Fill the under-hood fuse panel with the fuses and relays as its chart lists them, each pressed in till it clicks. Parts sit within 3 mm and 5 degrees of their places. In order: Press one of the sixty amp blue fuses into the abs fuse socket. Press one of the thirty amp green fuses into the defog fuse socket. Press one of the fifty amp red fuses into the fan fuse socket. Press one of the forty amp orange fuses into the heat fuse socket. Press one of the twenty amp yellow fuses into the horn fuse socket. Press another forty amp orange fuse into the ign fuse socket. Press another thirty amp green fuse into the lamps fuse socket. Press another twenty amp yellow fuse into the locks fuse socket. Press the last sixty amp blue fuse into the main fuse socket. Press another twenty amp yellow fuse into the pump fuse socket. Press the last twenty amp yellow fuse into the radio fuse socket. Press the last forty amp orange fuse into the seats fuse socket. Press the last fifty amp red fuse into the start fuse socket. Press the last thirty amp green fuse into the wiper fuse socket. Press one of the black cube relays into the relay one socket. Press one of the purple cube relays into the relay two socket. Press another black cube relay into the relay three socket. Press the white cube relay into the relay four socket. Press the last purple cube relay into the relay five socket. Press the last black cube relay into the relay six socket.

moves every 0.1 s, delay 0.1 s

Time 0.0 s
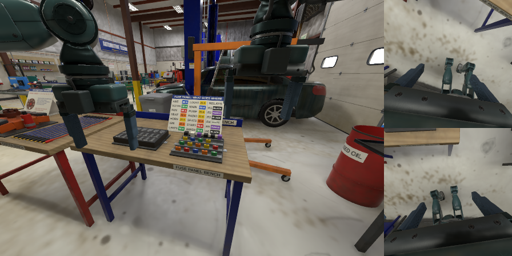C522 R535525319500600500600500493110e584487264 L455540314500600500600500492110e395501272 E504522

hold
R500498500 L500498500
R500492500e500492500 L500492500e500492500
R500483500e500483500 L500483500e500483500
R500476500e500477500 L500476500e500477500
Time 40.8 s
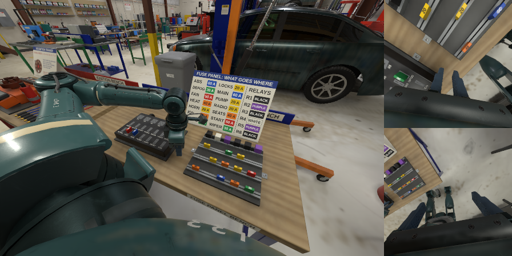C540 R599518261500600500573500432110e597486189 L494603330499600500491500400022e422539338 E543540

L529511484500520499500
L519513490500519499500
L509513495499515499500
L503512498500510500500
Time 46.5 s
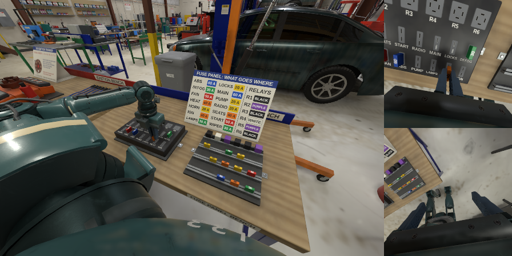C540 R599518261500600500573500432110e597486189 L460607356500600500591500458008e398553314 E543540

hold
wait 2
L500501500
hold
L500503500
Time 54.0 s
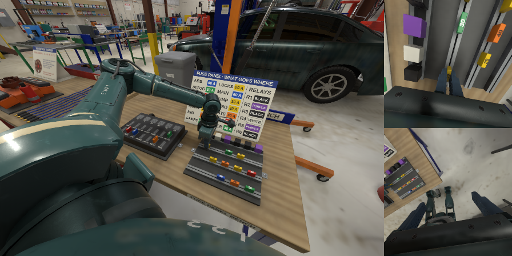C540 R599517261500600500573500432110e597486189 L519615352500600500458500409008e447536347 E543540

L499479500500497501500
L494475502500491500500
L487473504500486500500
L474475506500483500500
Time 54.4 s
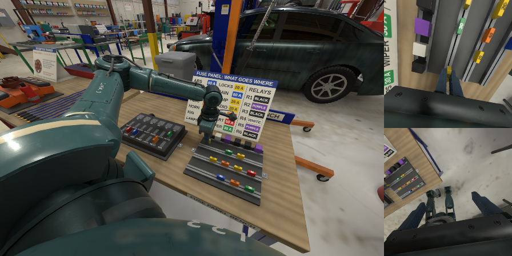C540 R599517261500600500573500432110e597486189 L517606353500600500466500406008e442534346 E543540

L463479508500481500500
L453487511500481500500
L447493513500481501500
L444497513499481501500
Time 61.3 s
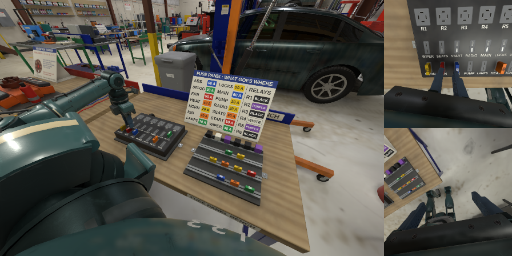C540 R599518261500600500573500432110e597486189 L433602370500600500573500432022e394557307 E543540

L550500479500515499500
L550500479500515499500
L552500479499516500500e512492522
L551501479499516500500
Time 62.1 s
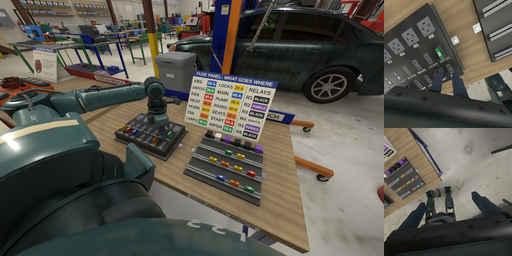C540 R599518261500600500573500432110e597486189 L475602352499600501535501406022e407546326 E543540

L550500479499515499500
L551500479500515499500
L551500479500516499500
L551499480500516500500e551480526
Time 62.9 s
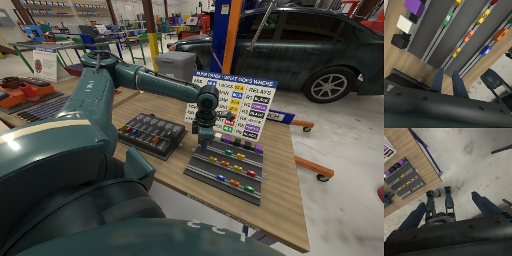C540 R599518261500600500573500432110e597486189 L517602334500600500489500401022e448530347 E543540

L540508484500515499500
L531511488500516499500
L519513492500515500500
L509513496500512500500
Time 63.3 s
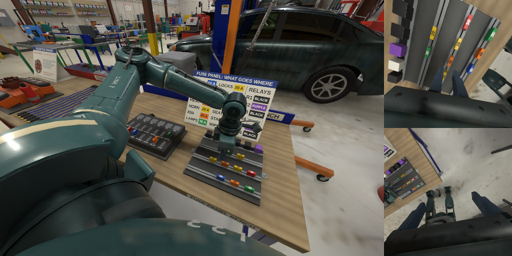C540 R599518261500600500573500432110e597486189 L532606328500600500467500406022e464530348 E543540

L503512499500508499500
L501509500
L500505500
L500502500
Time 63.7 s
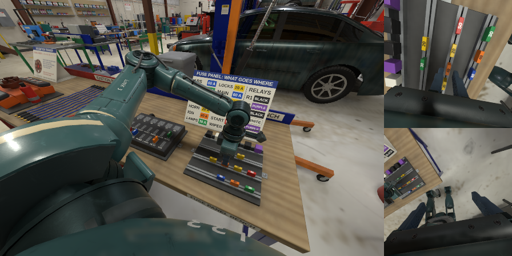C540 R599518261500600500573500432110e597486189 L534610327500600500458500409022e466532348 E543540

hold
hold
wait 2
L500506500
L500511500500500500494
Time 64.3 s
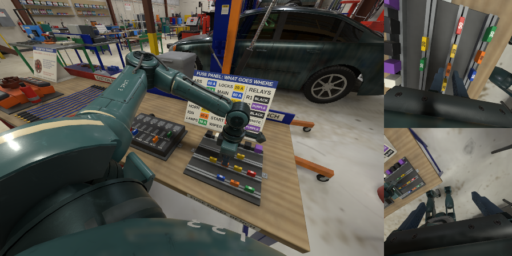C540 R599518261500600500573500432110e597486189 L534611327500600500458500409022e466533348 E543540

L500514499
L500512499
L500507500
hold
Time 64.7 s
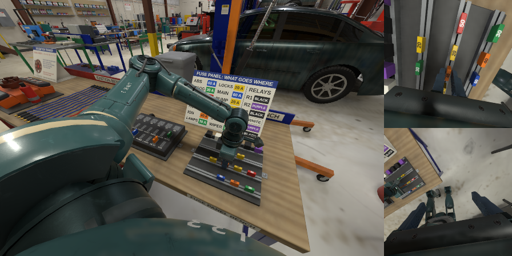C540 R599518261500600500573500432110e597486189 L534616327500600500458500409016e467535349 E543540

hold
L500500500500500500484
hold
hold
hold
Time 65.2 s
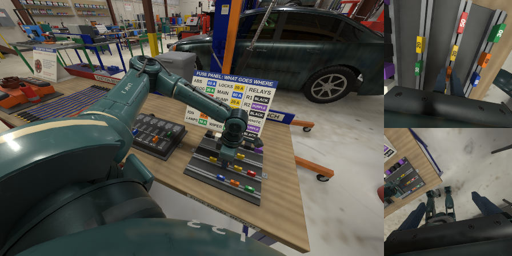C540 R599518261500600500573500432110e597486189 L534616327500600500458500409009e467535349 E543540

hold
hold
L500496500
L500491500
L500484500500499500500
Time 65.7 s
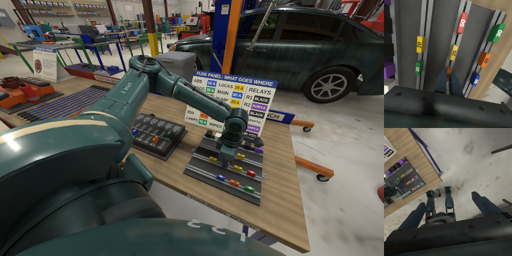C540 R599518261500600500573500432110e597486189 L534614327500600500458500409008e466535349 E543540

L499479500500497500500
L496475502500491500500e492486498
L492473503500486500500
L484475506500483500500
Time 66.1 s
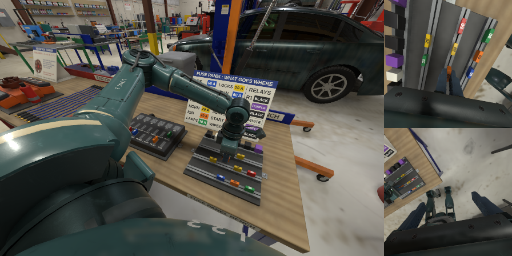C540 R599518261500600500573500432110e597486189 L532605328500600500469500405008e462530348 E543540

L477479509500481501500
L471486511500481501500
L467492512500481500500
L464497513500481500500
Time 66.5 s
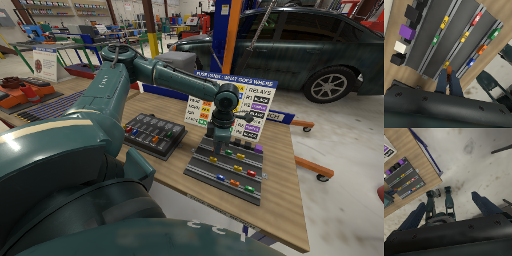C540 R599518261500600500573500432110e597486189 L521598332500600500496500400008e448529347 E543540

L464499514500481500500
L465500513500481501500e462507489
L464501513500481501500e464509487
L465500513500482501500e462511485
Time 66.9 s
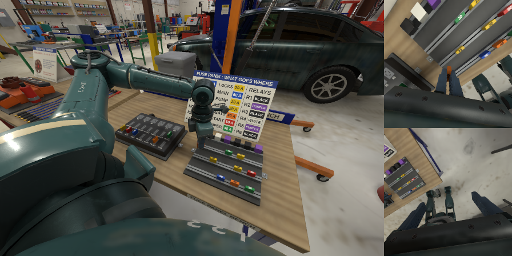C540 R599518261500600500573500432110e597486189 L506598338500600500524500403008e431533342 E543540

L465500513500481500500
L465500513500481500500
L464500513500481501500
L464500513500481501500
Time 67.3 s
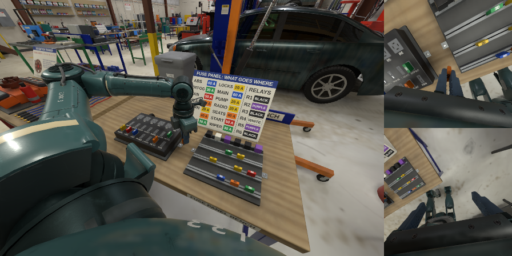C540 R599518261500600500573500432110e597486189 L491598343500600500550500413008e416540334 E543540

L464500513500481501500
L465500513500481500500
L467501513501481500500
L471504511501481501500
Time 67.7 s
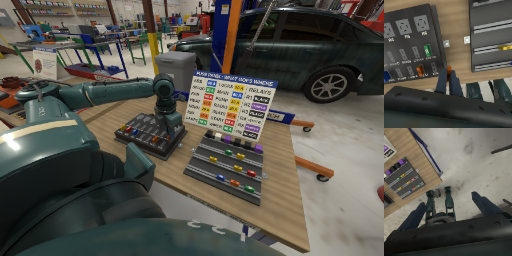C540 R599518261500600500573500432110e597486189 L476598349501600500572499430008e405547324 E543540

L476507509500482501500
L484511506500482500500
L491513503500483500500
L497513501500487500500e500505498
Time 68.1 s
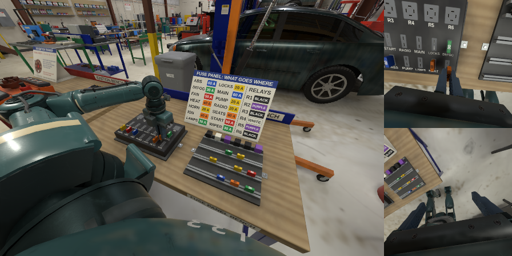C540 R599518261500600500573500432110e597486189 L469602352500600500588500452008e401550319 E543540

L499512500500493500500
L500509501500497500500
L500507500
hold
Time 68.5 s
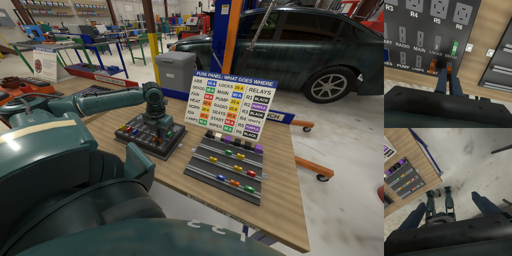C540 R599518261500600500573500432110e597486189 L469606352500600500591500458008e401551319 E543540

L500501500
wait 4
L501501500
L501502499
L500504499
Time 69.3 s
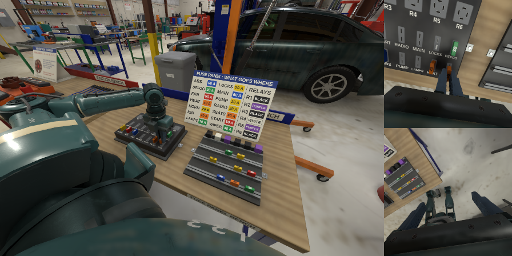C540 R599518261500600500573500432110e597486189 L469607352500600500591500458008e401551319 E543540

L500505500
L500505500
L500506500
L500507500
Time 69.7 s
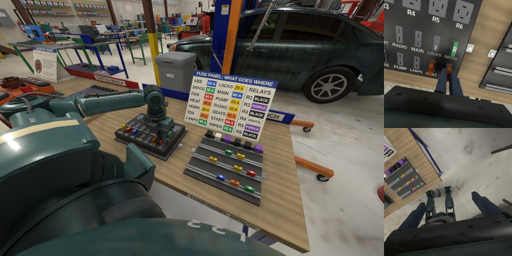C540 R599518261500600500573500432110e597486189 L469608352500600500591500458008e401551319 E543540

L500507500
L500507499
L500509499
L500510499
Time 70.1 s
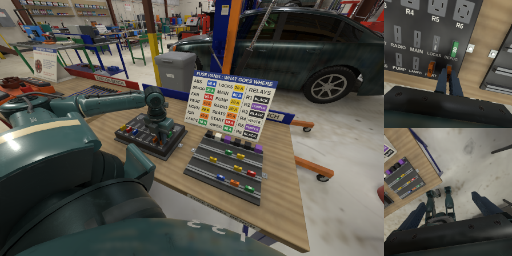C540 R599518261500600500573500432110e597486189 L469609352500600500591500458008e401551320 E543540

hold
L500504500
L500502500
L500500500
L500499500
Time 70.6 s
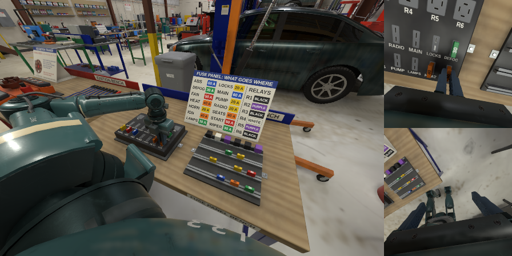C540 R599518261500600500573500432110e597486189 L469610352500600500591500458008e401551319 E543540

hold
hold
L500499500500500500510
hold
hold
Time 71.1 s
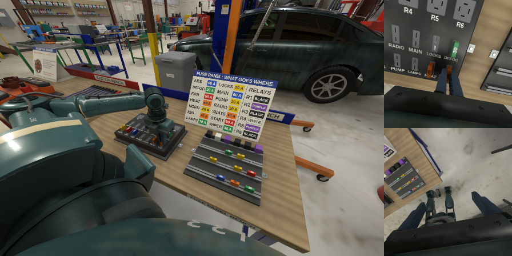C540 R599518261500600500573500432110e597486189 L469610352500600500591500458013e401551319 E543540

hold
L500498500
L500495500
L500491499
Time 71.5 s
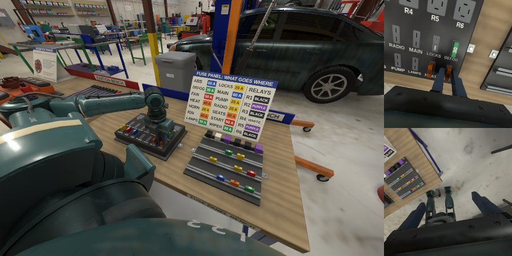C540 R599518261500600500573500432110e597486189 L469610352500600500591500458018e401551319 E543540

L500487500500502500500
L503484500500506500500
L507486499500512500500
L515490498500517500504
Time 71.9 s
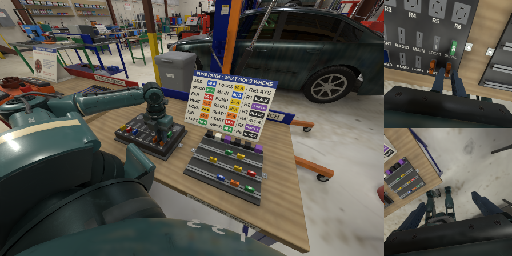C540 R599518261500600500573500432110e597486189 L470604352500600500588500452018e402550320 E543540

L523495497500520500500
L532498496500520500500
L537500495500520500500
L540500495500520500500
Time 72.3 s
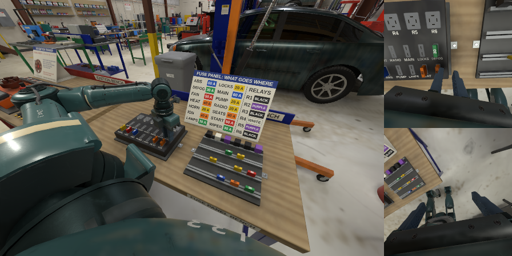C540 R599518261500600500573500432110e597486189 L480602350500600500571500430022e410544329 E543540

L542501495500520500500
L542500495500520499500e537479524
L542500494500520499500
L541499495500520499500
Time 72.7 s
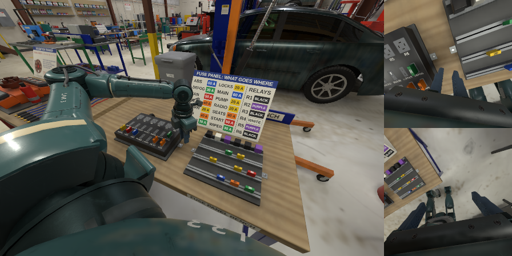C540 R599518261500600500573500432110e597486189 L498602348500600500547500412022e426535340 E543540

L541500494499521500500
L542500495500521500500
L542501495500520500500
L542500495500520499500e543490508
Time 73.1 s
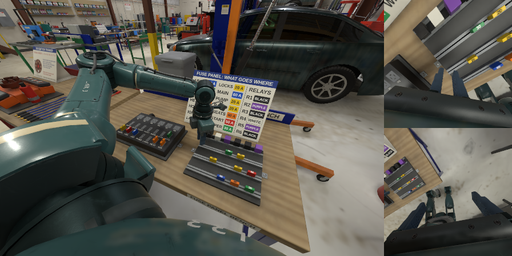C540 R599517261500600500573500432110e597486189 L515602345499600500519500402022e444531346 E543540

L541500495500520499500
L540502495500520499500
L537506495500520500500
L531510496500520500500
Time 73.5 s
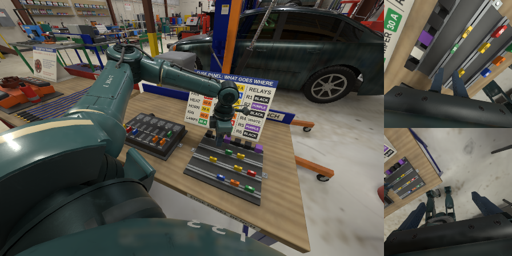C540 R599517261500600500573500432110e597486189 L532602343500600500490500401022e462529348 E543540

L523512497500520500500
L513513498500518499500
L506514499500514499500
L502512500500508499500
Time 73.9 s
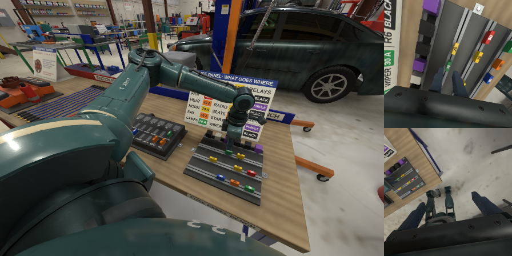C540 R599517261500600500573500432110e597486189 L541607342500600500463500407022e469532348 E543540

L501508500500504500500
L500505500
hold
hold
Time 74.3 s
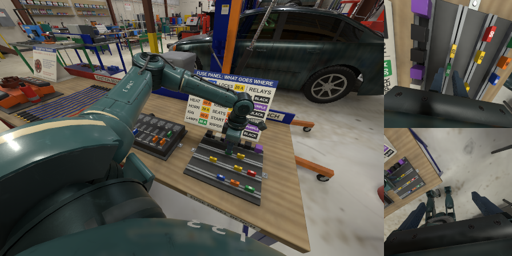C540 R599517261500600500573500432110e597486189 L541611342500600500457500410022e470533348 E543540

hold
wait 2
L500505500
L500510500500500500494e503501500
L500512500
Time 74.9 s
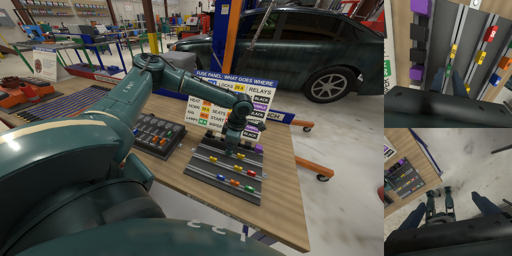C540 R599517261500600500573500432110e597486189 L541613342500600500458500409017e470534348 E543540

L500511500
hold
hold
L500500500
